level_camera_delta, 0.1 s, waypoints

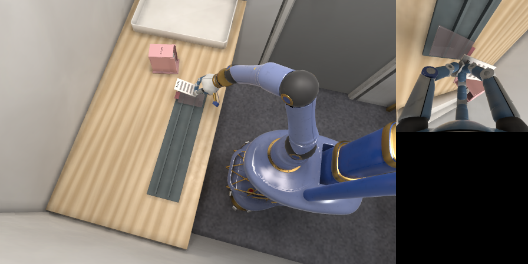R -19 1000 531, -58 80 15, -77 -60 19, 3, tips 0 -15 147, 6 3 146, -6 3 146. Base. Camera 1106, -1 95 31, 100 1 0

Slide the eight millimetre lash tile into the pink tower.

R517482611497484475497t500506497i494497496m506496496 B500500500
